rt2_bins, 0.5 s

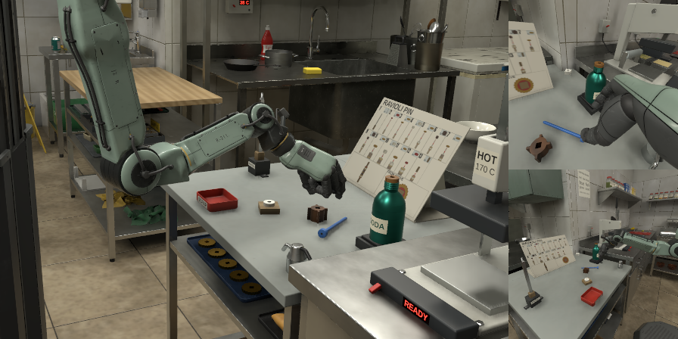R 602 264 135, 32 35 -88, 80 -59 5, 33, tips 19 20 149, 19 92 150, 8 52 89, -13 48 79. Base. Camera 256 -1158 663, 11 94 -31, 99 -10 4

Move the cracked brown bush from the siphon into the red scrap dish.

0 165 96 196 93 151 143 181 128 128 128 128 128 128 128 128 128 128 128 128 128 128 128
